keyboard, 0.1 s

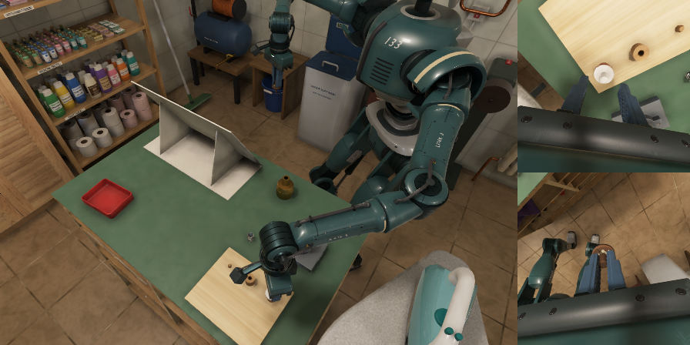R 71 605 982, 0 100 1, -52 -1 85, 11. L 40 720 283, 0 100 -1, -18 1 98, 45. Base. Camera 805, 1 75 67, 100 -1 0

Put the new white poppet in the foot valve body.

R> x2 L> f1 x5
